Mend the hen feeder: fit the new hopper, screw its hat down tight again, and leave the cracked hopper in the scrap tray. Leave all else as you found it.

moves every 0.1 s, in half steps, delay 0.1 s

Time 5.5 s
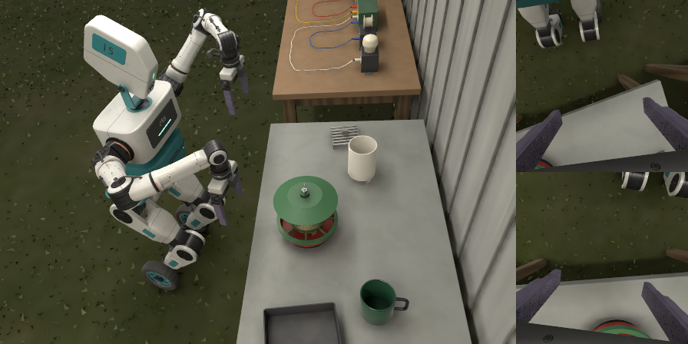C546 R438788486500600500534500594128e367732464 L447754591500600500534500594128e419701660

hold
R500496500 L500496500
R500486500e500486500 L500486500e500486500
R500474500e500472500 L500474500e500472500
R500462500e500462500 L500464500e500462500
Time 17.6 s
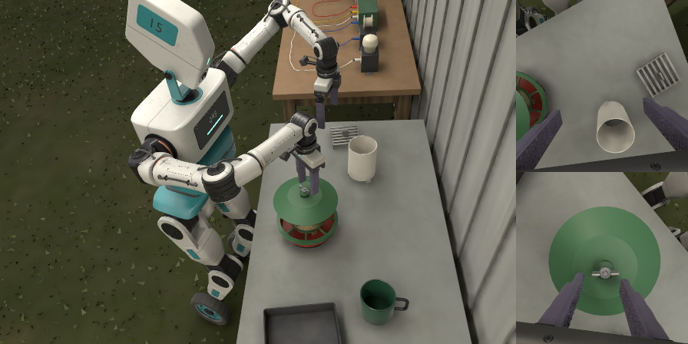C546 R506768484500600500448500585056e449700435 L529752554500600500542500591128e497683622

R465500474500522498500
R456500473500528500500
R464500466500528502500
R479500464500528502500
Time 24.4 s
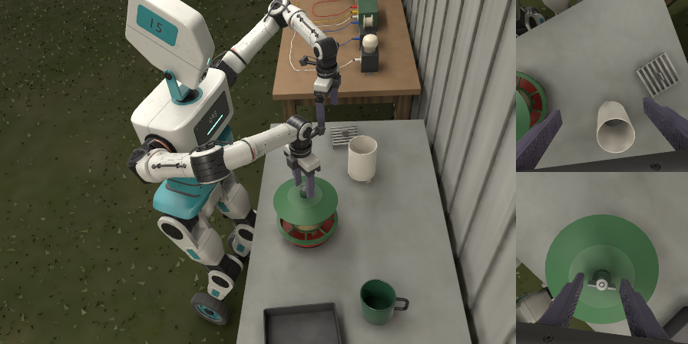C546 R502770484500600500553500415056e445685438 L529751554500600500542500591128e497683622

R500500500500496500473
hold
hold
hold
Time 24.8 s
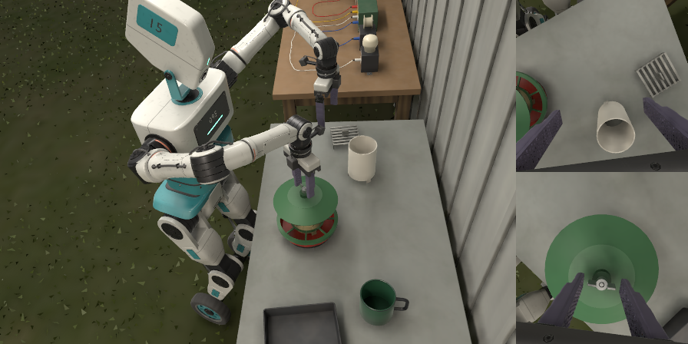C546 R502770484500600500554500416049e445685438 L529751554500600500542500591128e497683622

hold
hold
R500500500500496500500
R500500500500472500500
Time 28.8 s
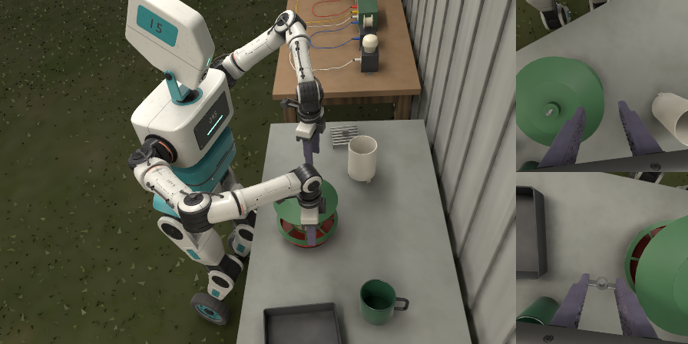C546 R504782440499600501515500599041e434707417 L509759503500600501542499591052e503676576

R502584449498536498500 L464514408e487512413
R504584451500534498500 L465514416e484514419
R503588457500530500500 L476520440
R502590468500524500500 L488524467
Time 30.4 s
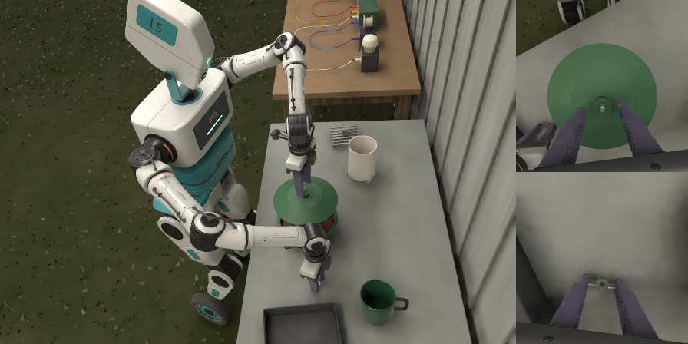C546 R505822427500600500546500589041e435727418 L502769484500600500542500591052e501683557

L500530500
L502526500
L502514500
L500504500
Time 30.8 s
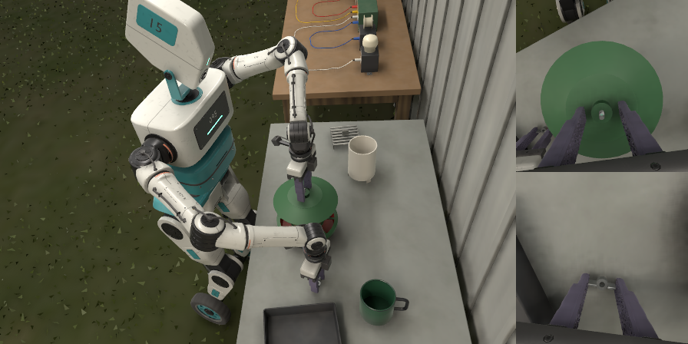C546 R505822427500600500546500589041e435727418 L502775484500600500542500591052e502686556

hold
L500500500500500500471
hold
hold
hold
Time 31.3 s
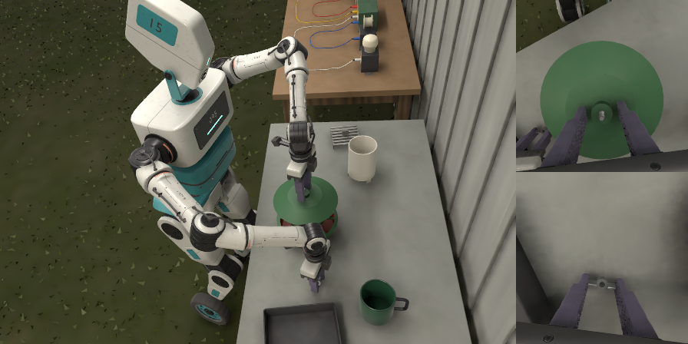C546 R505822427500600500546500589041e435727418 L502775484500600500542500591030e502686556

hold
hold
hold
L500500500500500500504
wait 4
L500474500e490482501
L502444500
L503416508
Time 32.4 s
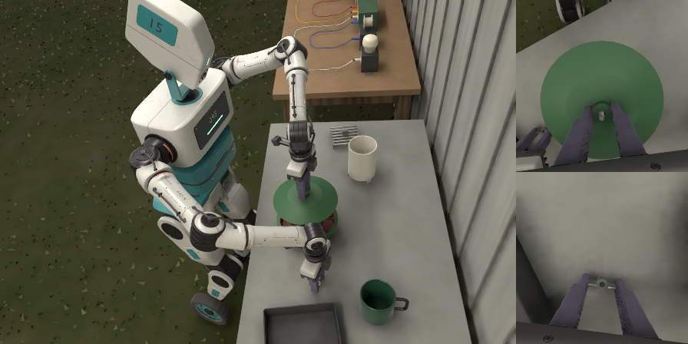C546 R505822427500600500546500589041e435727418 L502771484500600500542500591030e500682557

L503406526
L507430560e500460563
L511464589e507468588
L513488607e511480601
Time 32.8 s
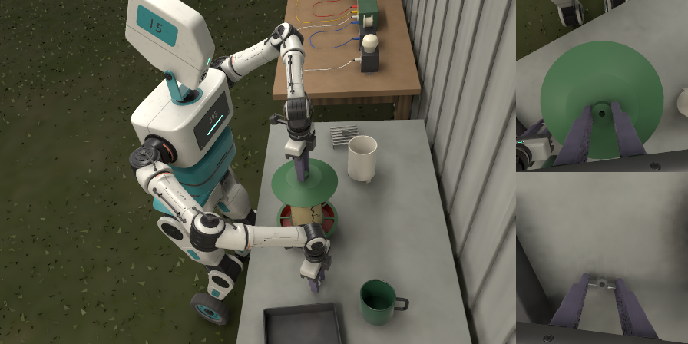C546 R505822427501600500546499589041e435727418 L503754496500600499542500591030e500674571

L512502609e511492603
L511518605e508504598
L513536601e507514592
L511558591e508524580
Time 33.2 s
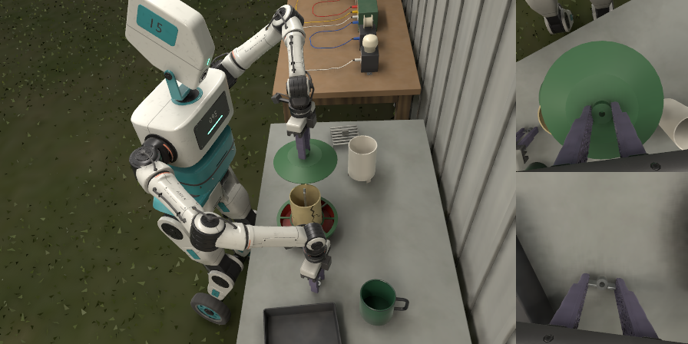C546 R505822427501600500546500589041e435727418 L505757517500600499542501591030e502675593

L510574579e510532563
L506586568e512538549
L505590558
L505594556e517564542
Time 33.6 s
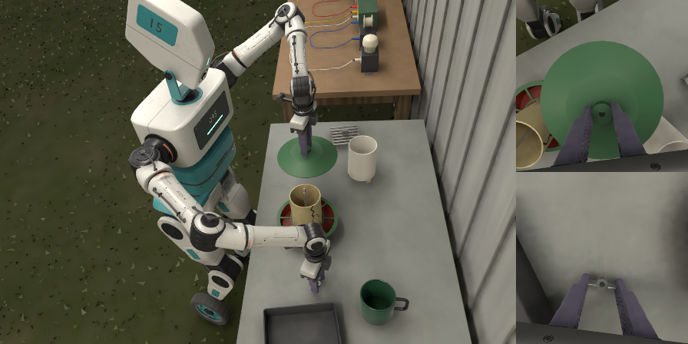C546 R505822427500600500546500589041e435727418 L507774533500600500542500591030e505683605

L507594556e518584550
L507594554e514592549
L506594550e507580539
L504594536e505568526
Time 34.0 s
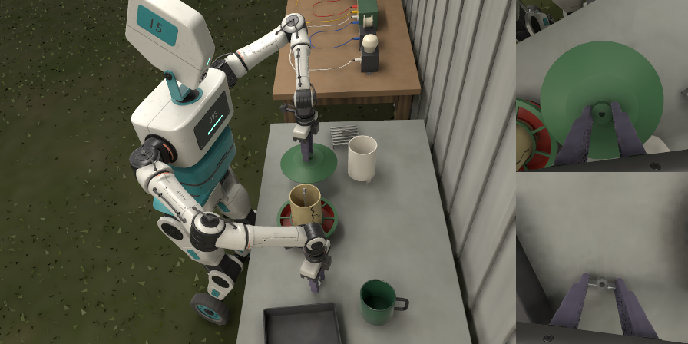C546 R505822427500600500546500589041e435727418 L509795545500600500542500591030e508701616

L502588520e507562509
L501566506
L500542502
L500528500
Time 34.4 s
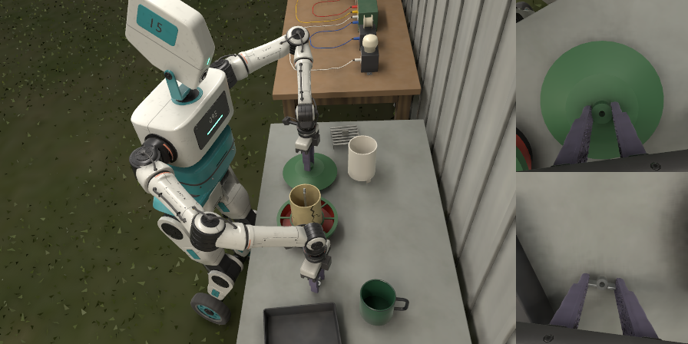C546 R505822427500600500546500589041e435727418 L509812549500600500542500591030e509711616

L500520500
L500510498
hold
hold
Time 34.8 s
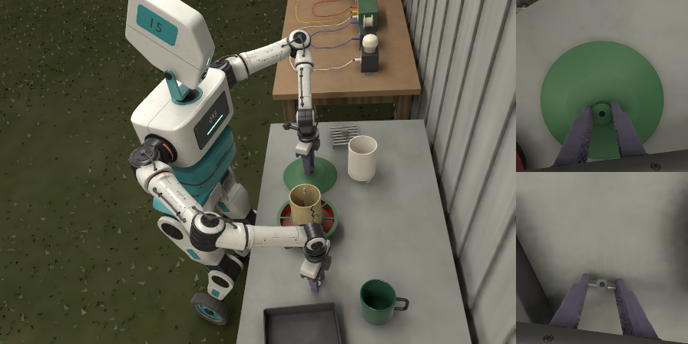C546 R505822427500600500546500589041e435727418 L509815549500600500542500591030e510712615

L500500500
R500502500500500500515 L500502500500500500522
hold
hold
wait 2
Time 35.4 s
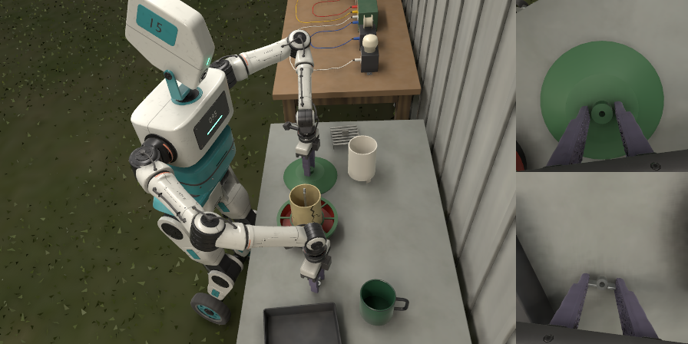C546 R505822427500600500546500589041e435727418 L509816549500600500542500591052e510713615

hold
hold
hold
hold
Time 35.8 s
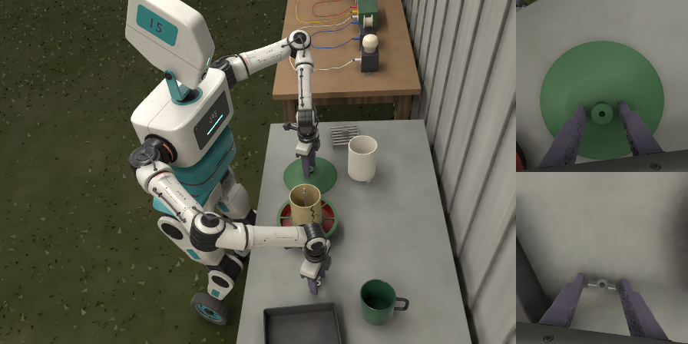C546 R505822427500600500546500589056e435727418 L509816549500600500542500591052e510713615

hold
R500496500 L500496500
R500476500 L500474500
R500452502 L502450500500500500540
R500426504 L508426499500500500540
